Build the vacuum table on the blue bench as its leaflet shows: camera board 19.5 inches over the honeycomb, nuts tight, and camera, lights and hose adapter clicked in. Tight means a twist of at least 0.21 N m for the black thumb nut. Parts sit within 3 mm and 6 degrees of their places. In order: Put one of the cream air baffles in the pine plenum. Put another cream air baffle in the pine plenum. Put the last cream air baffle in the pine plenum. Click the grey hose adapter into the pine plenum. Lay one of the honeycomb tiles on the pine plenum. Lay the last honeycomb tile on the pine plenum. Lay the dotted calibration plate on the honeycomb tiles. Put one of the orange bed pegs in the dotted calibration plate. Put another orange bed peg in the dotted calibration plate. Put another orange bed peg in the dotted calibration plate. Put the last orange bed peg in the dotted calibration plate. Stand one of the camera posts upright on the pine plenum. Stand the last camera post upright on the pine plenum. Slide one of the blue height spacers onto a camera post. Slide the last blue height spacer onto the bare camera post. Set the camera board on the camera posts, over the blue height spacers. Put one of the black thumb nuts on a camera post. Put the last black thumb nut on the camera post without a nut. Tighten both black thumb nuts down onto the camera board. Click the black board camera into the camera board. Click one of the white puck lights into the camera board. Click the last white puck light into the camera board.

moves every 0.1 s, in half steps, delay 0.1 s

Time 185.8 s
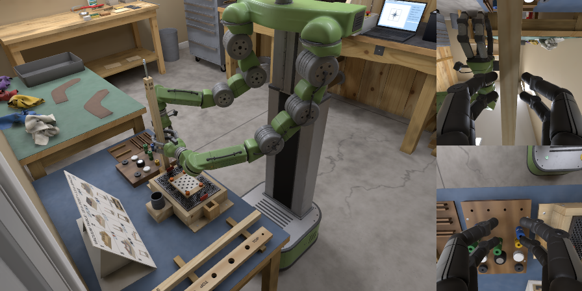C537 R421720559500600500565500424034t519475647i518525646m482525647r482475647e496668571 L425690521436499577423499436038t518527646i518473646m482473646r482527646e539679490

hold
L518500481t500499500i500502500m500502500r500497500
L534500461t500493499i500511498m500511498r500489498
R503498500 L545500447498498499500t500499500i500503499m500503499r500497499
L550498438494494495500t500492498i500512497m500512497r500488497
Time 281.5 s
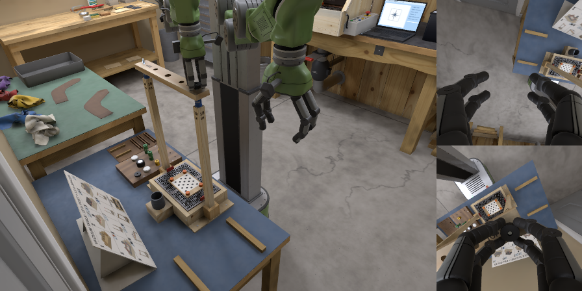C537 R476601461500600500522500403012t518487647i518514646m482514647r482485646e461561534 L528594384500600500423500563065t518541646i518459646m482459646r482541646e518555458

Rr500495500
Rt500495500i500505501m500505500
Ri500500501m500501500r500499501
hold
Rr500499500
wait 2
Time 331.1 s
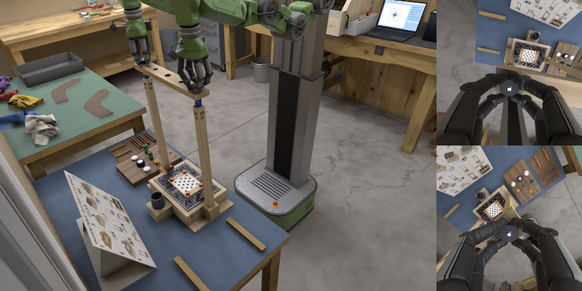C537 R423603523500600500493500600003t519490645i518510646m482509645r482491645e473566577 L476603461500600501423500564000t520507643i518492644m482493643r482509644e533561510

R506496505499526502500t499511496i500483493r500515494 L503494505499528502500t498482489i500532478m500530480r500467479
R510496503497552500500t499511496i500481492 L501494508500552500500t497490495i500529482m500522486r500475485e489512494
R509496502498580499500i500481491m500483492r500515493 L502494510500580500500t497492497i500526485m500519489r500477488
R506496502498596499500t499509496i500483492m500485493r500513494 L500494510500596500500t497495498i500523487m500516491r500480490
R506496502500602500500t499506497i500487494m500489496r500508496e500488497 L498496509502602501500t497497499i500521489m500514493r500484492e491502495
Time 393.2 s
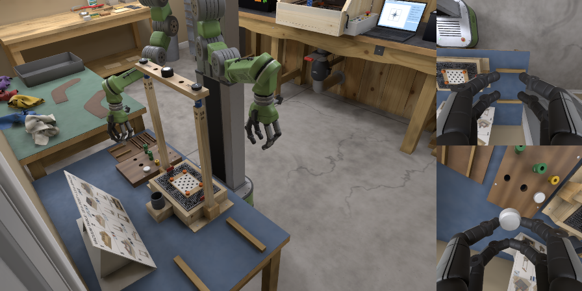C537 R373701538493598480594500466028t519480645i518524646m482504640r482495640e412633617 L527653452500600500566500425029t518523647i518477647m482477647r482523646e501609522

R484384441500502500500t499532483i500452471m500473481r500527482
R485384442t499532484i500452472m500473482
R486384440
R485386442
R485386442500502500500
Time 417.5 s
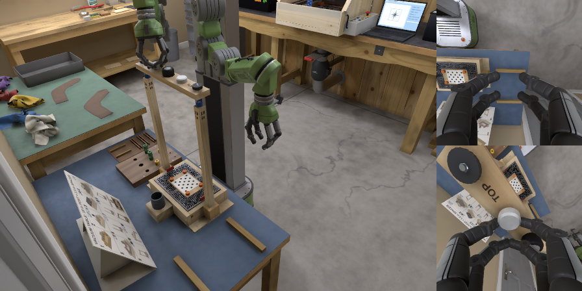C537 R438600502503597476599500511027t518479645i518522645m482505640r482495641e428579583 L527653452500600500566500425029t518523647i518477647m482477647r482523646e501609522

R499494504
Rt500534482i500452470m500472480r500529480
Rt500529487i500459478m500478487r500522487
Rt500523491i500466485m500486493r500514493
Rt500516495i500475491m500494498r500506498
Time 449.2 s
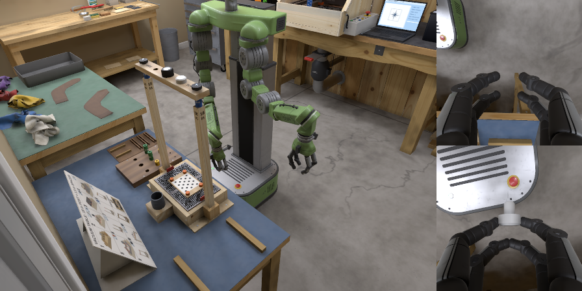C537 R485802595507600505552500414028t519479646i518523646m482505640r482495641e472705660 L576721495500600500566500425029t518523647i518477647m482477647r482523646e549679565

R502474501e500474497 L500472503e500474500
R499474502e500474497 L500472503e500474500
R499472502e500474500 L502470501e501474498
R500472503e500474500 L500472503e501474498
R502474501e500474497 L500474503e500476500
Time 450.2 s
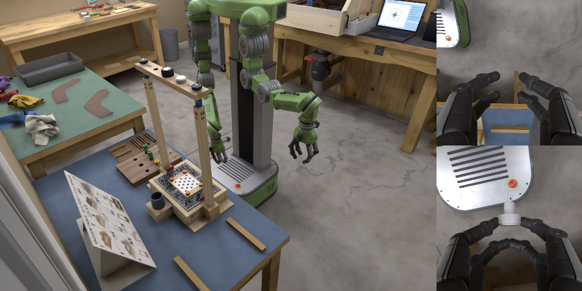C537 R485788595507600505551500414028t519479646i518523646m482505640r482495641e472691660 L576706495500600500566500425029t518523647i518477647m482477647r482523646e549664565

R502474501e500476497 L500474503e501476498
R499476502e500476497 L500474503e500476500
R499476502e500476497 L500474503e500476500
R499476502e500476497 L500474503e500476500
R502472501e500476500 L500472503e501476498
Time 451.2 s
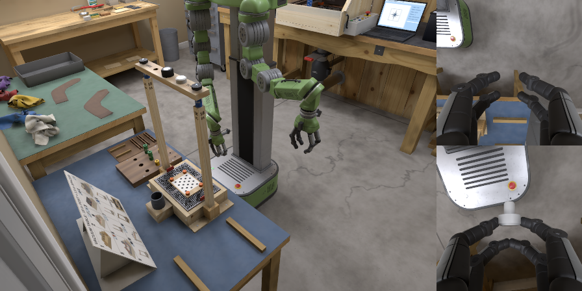C537 R485775595507600505552500414028t519479646i518523646m482505640r482495641e472678660 L576693495500600500566500425029t518523647i518477647m482477647r482523646e549651565

R500474503e501476498 L500472503e501476498
R500476500e500476497 L500476503e500476500
R500474500e500476497 L500474503e500476500
R500474503e501476498 L500474503e501476498
R500474503e500476500 L500472503e501476498
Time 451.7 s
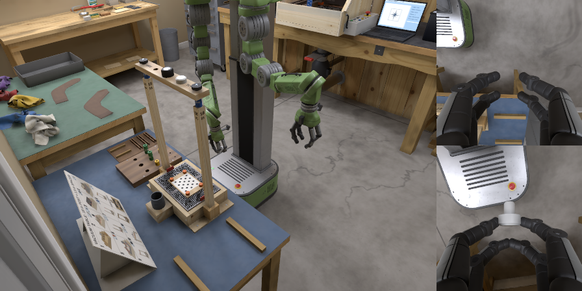C537 R485768595507600505552500414028t519479646i518523646m482505640r482495641e472671660 L576686495500600500566500425029t518523647i518477647m482477647r482523646e549644565

R500476503e500478497 L500474503e501476498
R500474500e500478497 L500474503e501476498
R499476502e500478497 L500476503e500478500
R499476502e500478497 L500474503e501478498
R500478503e500478497 L500476503e501478498
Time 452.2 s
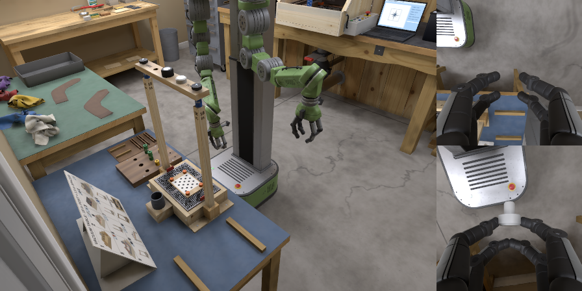C537 R485762595507600505552500414028t519479646i518523646m482505640r482495641e472664660 L576680495500600500566500425029t518523647i518477647m482477647r482523646e549638565

R502476501e500478497 L500476503e500478500
R502478501e500478497 L500478503e500478500
R500478503e500478497 L499478502e500478500
R500476503e500478500 L499474502e501476498
R499474502e500478500 L500474503e501478498
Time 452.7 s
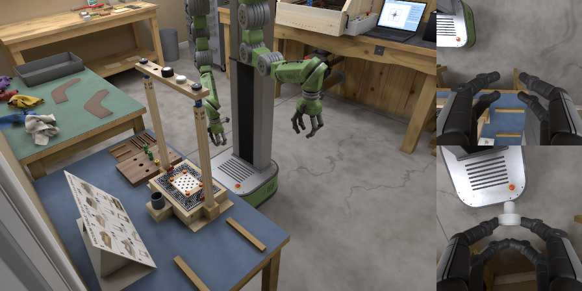C537 R485756595507600505552500414028t519479646i518523646m482505640r482495641e472658660 L576674495500600500566500425029t518523647i518477647m482477647r482523646e549631565

R499476502e500478497 L500476503e500478500
R500478503e500478497 L500476503e500478500
R500476503e500478497 L500474503e501478498
R500476503e500478497 L500476503e500478500
R500476500e500478497 L500476503e500478500
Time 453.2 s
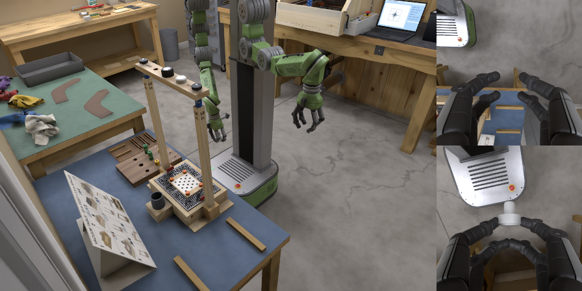C537 R485749595507600505552500414028t519479646i518523646m482505640r482495641e472652660 L576667495500600500566500425029t518523647i518477647m482477647r482523646e549625565

R500478500e500478497 L500476503e500478500
R500478503t499532485i501453471e500478497 L500476503e500478500
R500476503e501478498 L500476503e500478500
R500478503e500478497 L500478503e500480500
R499484502i501454472m500475484r500525484e501480496 L500482503e500482500
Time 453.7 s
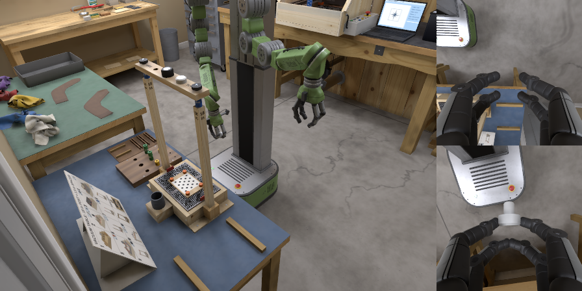C537 R485743595507600505552500414028t518479646i518523646m482505640r482495641e472646660 L576662495500600500566500425029t518523647i518477647m482477647r482523646e549619565

R499490502t500532485i501454473e501484493 L500488503e500488500
Ri501454473m500476485
Rt500531485i501455473r500524484e500498497 Le500498500
Ri501455473
Ri501455474r500524485
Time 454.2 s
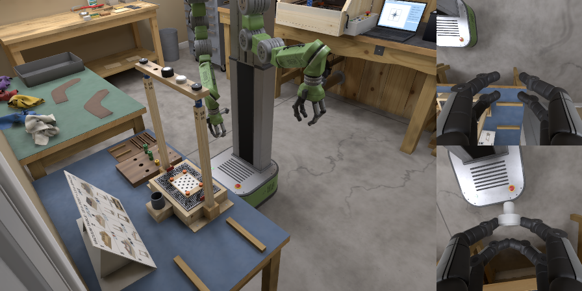C537 R485742595507600505552500414028t518479646i518523646m482505640r482495641e472642660 L576660495500600500566500425029t518523647i518477647m482477647r482523646e549616565

hold
R500488497499500502500
R493470487496498505500
R486450476495494509500
R481430467493492512500
R478416457490492515500
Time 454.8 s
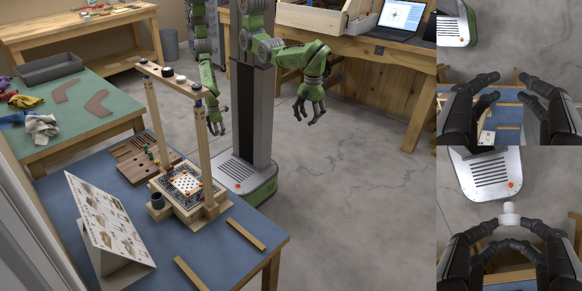C537 R484737593505600503553500415028t518479646i518523646m482505640r482495641e472641660 L576660495500600500566500425029t518523647i518477647m482477647r482523646e549616565

R477412456490492515500
R475410454489492517500
R474410456489492517500
R477410456490492515500
R477410456490492515500
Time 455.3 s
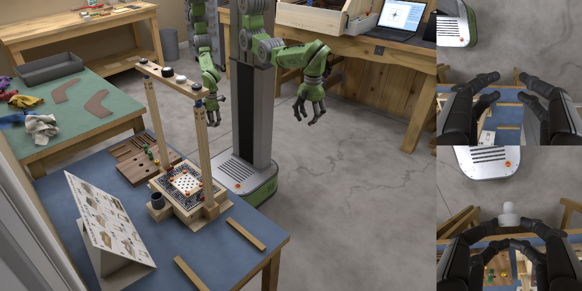C537 R477712579490599492560500420028t518479646i518523646m482505640r482495641e473635659 L576660495500600500566500425029t518523647i518477647m482477647r482523646e549616565

R475410454487492516500
R475410454487492516500
R475410457487492516500
R475410454487492516500
R475412457489492514500
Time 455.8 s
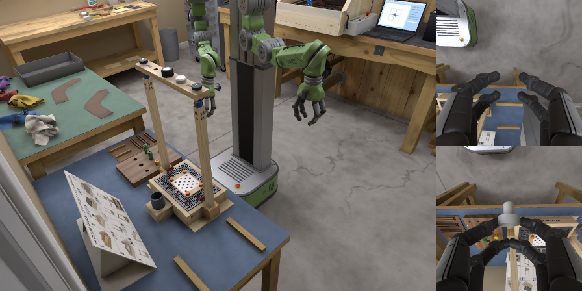C537 R469687566477595480566500425028t518479646i518523646m482505640r482495641e473629655 L576660495500600500566500425029t518523647i518477647m482477647r482523646e549616565

R475410457487492513500
R475410457486492514500
R475408454486492514500
R477410458486492514500
R479408460486490514500
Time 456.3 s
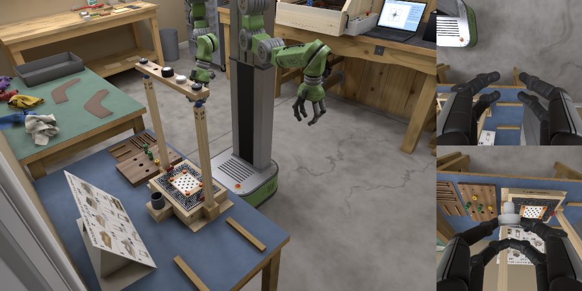C537 R462662552468588467572500430028t518479646i518523646m482505640r482495641e474624648 L576660495500600500566500425029t518523647i518477647m482477647r482523646e549616565

R482406462484490513500
R483406463484492513500
R485406467483492515500
R488402470482490513500
R488400470482490513500
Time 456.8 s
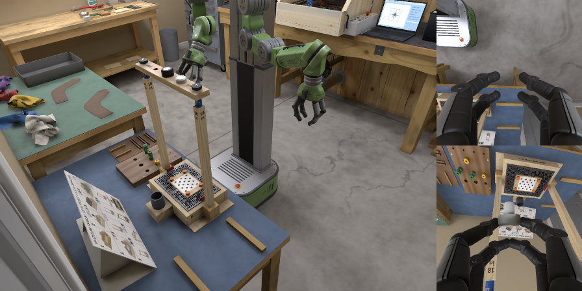C537 R457639542461579453577500436028t518479646i518523646m482505640r482495641e474618642 L576660495500600500566500425029t518523647i518477647m482477647r482523646e549616565

R487400472482490513500
R488402473483490512500
R491402472483492512500
R491404472482492513500
R490404471480490512500
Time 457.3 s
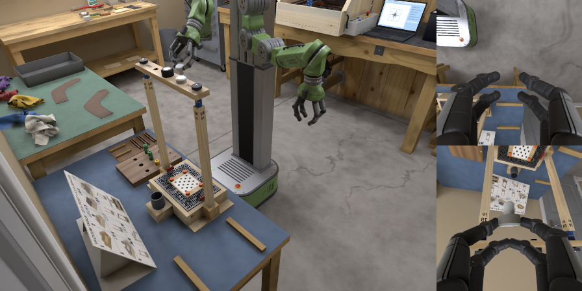C537 R454612532457566438583500443028t518479646i518523646m482505640r482495641e474612635 L576660495500600500566500425029t518523647i518477647m482477647r482523646e549616565

R484406466481490511500
R473420457485492509500
R463444447488494506500
R454474440
R448498440
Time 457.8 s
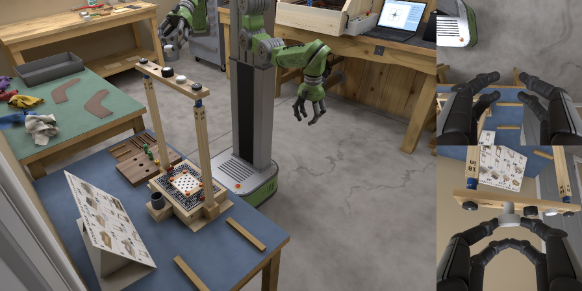C537 R447587519457551425587500450028t518479646i518523646m482505640r482495641e472603626 L576660495500600500566500425029t518523647i518477647m482477647r482523646e549616565

R450508444
R464516458
R481524482499500502500
R496524499
R501514506
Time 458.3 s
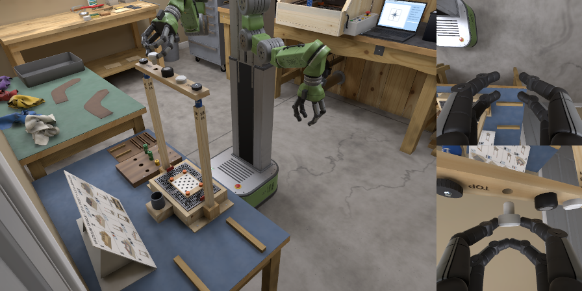C537 R437589506457550425587500451028t518479646i518523646m482505640r482495641e467599618 L576660494500600500566500425029t518523647i518477647m482477647r482523646e549616565

R502504504
hold
hold
R499504504
R499508507500500497500
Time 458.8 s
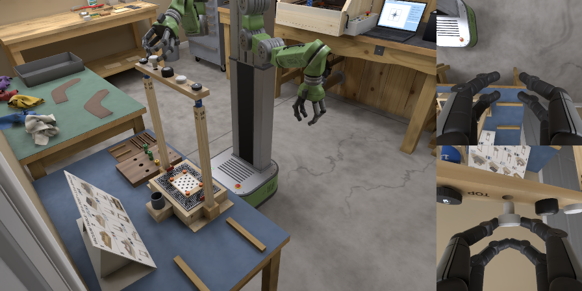C537 R436591505457550425587500451028t518479646i518523646m482505640r482495641e467601619 L576660495500600500566500425029t518523647i518477647m482477647r482523646e549616565

R499506507
R501504506501500498500
R499504504t500530486i499455474m500477486
Ri499455474
R500502503i499455474
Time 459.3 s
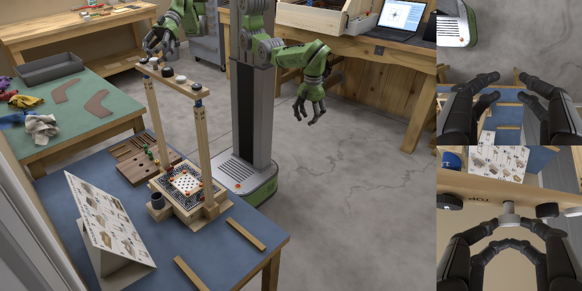C537 R436593506458551425587499451028t518479646i518523646m482505640r482495641e467602619 L576660495500600500566500425029t518523647i518477647m482477647r482523646e549616565

R502502504i499455474
R502504504i499455474r500523485
R501506506i498455474
Ri498455474
Ri498455474m500477485
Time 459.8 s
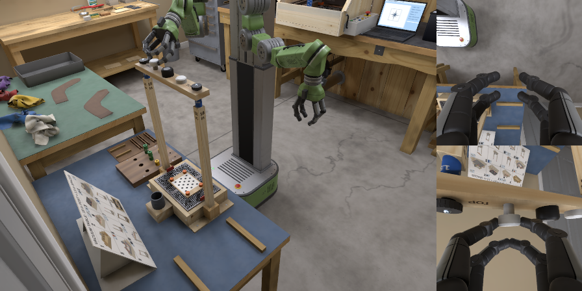C537 R436595506458551425587499451028t518478646i518523646m482505641r482495641e467602620 L576660495500600500566500425029t518523647i518477647m482477647r482523646e549616565

Ri498455474
R500498503i498455474
Ri498455474
Ri498455474
R501498506t501531486i498455474
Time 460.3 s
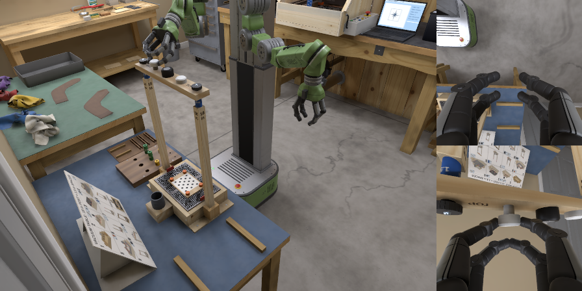C537 R436595506458551425587499451028t518478646i518523646m482505641r482495641e467603620 L576660495500600500566500425029t518523647i518477647m482477647r482523646e549616565

R499496507i498455474
Ri498455474
Ri498455474
Rt499530486i498456475m500477486
R502498504i498456475m500478486r500522486
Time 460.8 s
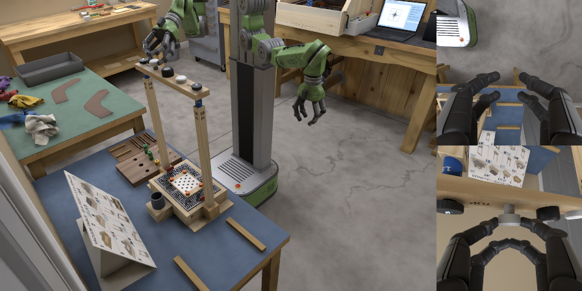C537 R436595506458551425587499451028t519478646i518523646m482505641r482495641e467603620 L576660495500600500566500425029t518523647i518477647m482477647r482523646e549616565

R502502504i498457476m500478487
R502512504t500529487i498457476
R499518504i498457476
R500522503i498457476
R499524502i498457476
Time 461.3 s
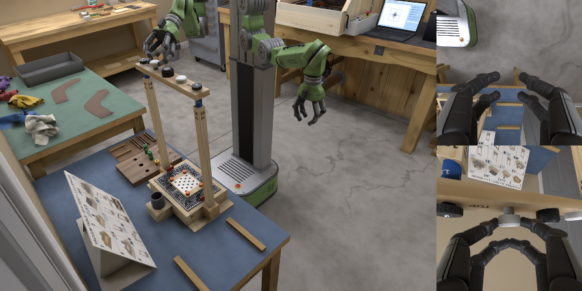C537 R436596506458550425587499451029t518478646i518523646m482505641r482495641e467604620 L576660495500600500566500425029t518523647i518477647m482477647r482523646e549616565

R497520500i498457476 L499498502
R497520500i498457476
Ri498457476
Ri498457476
Ri498457476
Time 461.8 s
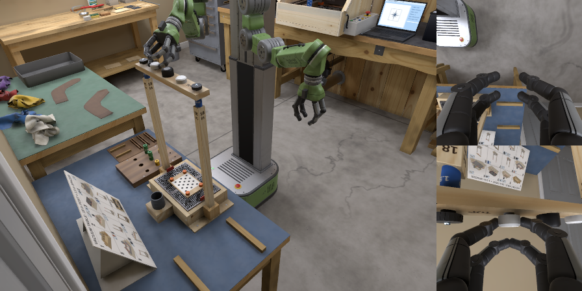C537 R436598506458550424587499451029t518478646i518523646m482505641r482495641e467605621 L576660495500600500566500425029t518523647i518477647m482477647r482523646e549616565

Ri498457476
Ri497457475
Ri497457475
R499512502i497457475
R500502503t501530486i497457475m500478486
R500498503i497457475
Ri497457475
Ri497457475
Ri497457475r500523486
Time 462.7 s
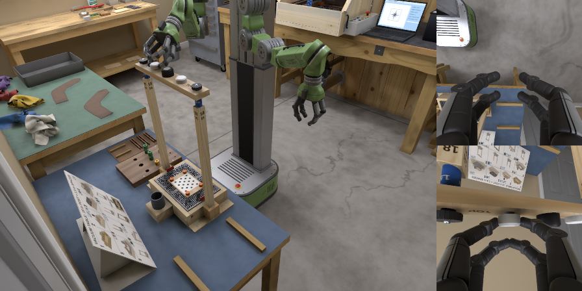C537 R436598506458551425587499451028t519478646i518523646m482505641r482495641e467604621 L576660495500600500566500425029t518523647i518477647m482477647r482523646e549616565

Ri497457475
R501500506t500529487i498458477m500478487r500522487
Rt500515495i498478492m500489494r500511494
Rt500499500i500499500m500499500r500501500
Ri500501500m500501500r500499500
Rt500499500i500501500m500501500r500499500
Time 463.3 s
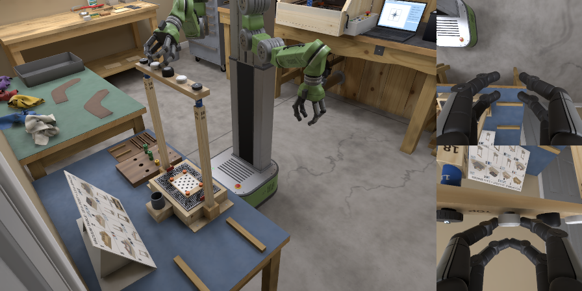C537 R437598506458551425587499451030t519477647i518523647m482506641r482495641e467604621 L576660495500600500566500425029t518523647i518477647m482477647r482523646e549616565

Rt500499500i500501500m500502500r500499500
R500498503t500497500i500502500m500503500r500498500
Rt500491500i500508500m500516503r500484503
Rt500492500m500518504r500481504
Rt500497500i500504500m500517504r500482504
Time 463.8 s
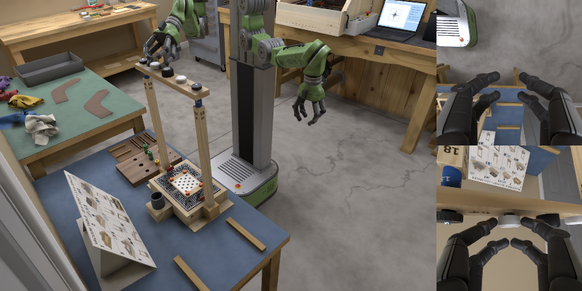C537 R436598506458551425587499451039t519473647i518527647m482511642r482490642e467604621 L576660495500600500566500425029t518523647i518477647m482477647r482523646e549616565

Ri500499500m500510503r500489503
Rm500506501r500494501
hold
R499492504m500502500r500498500
R499480504
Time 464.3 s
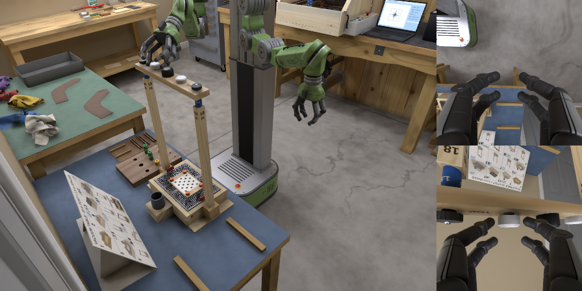C537 R437598506458551425587499451045t519469647i518530647m482529646r482471646e467604621 L576660495500600500566500425029t518523647i518477647m482477647r482523646e549616565

R500474503
R502476504
R502486504
hold
hold
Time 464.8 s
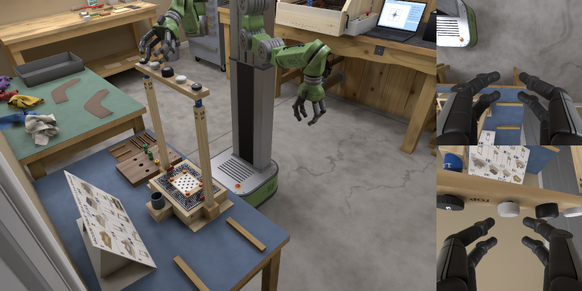C537 R437593506458551425587499451045t519469647i518530647m482529646r482470647e467602620 L576660495500600500566500425029t518523647i518477647m482477647r482523646e549616565

R499498504t500501500i500499500r500501500
Rt500507500i500493500m500494500r500506500
Rt500512500i500488500m500489500r500512500
Rt500513500i500487500m500489500r500512500
Rt500513500i500487500m500488500r500512500
Rt500506500i500494500m500490500r500505500
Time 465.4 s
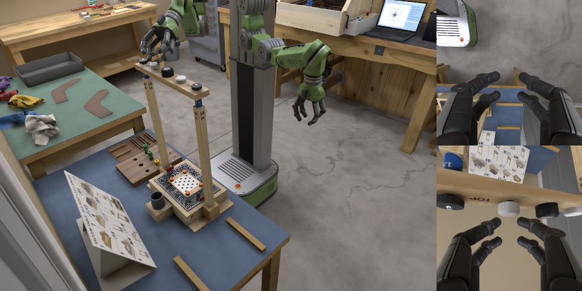C537 R436593506458551425587499451021t519482647i518519647m482520646r482481647e467602620 L576660495500600500566500425029t518523647i518477647m482477647r482523646e549616565

Rt500505500i500494500m500495500r500505500
Rm500495500r500504500
Rt500507497i500490496m500492497r500510497
Rt500501500i500498500m500498500r500502500
Rr500501500
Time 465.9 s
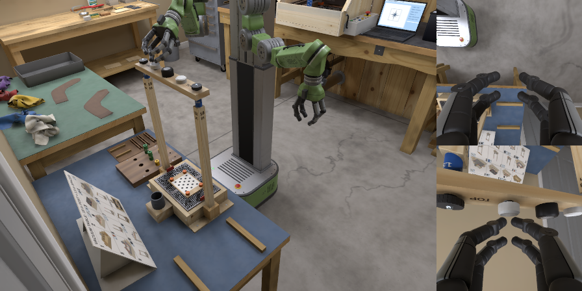C537 R436593506458551425587499451002t519491646i518509646m482509645r482490646e467602620 L576660495500600500566500425029t518523647i518477647m482477647r482523646e549616565

hold
hold
Ri500501500
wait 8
R499502504
R499506502
R499508502
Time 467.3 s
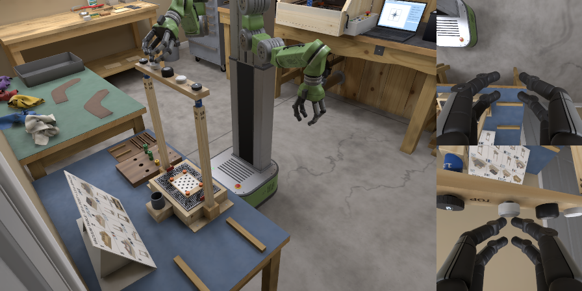C537 R436593506458551425587499451006t519489647i518511647m482511646r482490646e467602620 L576660495500600500566500425029t518523647i518477647m482477647r482523646e549616565

R499510502
R499516502
R498520499
R497524497
R497524497
